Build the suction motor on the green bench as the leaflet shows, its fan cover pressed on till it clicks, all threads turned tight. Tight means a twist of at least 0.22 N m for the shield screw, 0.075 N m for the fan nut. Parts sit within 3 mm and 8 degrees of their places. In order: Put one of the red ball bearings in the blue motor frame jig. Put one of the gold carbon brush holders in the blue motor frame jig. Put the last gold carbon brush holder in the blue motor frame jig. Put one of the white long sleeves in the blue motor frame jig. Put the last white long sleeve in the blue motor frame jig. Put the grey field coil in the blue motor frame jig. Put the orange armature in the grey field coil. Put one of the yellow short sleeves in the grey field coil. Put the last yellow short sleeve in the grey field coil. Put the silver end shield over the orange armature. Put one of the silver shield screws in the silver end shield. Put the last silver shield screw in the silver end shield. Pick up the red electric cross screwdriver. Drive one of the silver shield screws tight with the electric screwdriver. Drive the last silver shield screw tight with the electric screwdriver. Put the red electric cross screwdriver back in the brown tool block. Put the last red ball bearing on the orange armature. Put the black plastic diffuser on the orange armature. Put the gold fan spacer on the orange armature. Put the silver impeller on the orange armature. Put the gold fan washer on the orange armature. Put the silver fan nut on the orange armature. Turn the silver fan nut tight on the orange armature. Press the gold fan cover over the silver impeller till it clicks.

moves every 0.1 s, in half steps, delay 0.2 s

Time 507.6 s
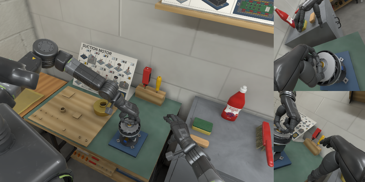C540 R547681399477576560484436575096t515488623i521606624m504606625r487607622l472604602e555619288 L502686410499600500401499511001t517466606i520443608m507456566r490460559l479460553e408607432

L499498498500570500500m500499499r499499499l500499499e509606495
L497498499502584499500e532594483
L496498497502598499500
L498498496500612500500t502493497r500499499l500499500
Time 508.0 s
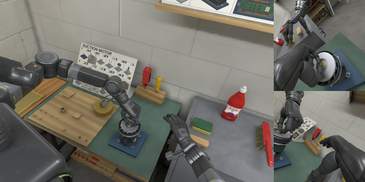C540 R547681399477576560484436575096t515488623i521606624m504606625r487607622l472604602e555619288 L502686409500600500414500551002t517466606i520443608m507456563r490459557l478460551e407624433

L498498496500616500500
L495498496500602500500
L494498497502580499500e583482452
L495498498503554501500
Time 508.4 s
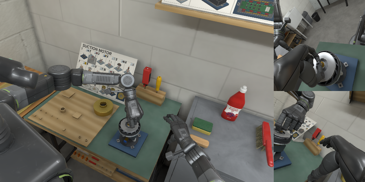C540 R547681399477576560484436575096t515488623i521606624m504606625r487607622l472604602e555619288 L502686409500600500470500595002t518466606i520443608m507455563r490458556l478458551e422633425

L496496500503534501500
L496498500500516500500
L496498500500506500500
hold
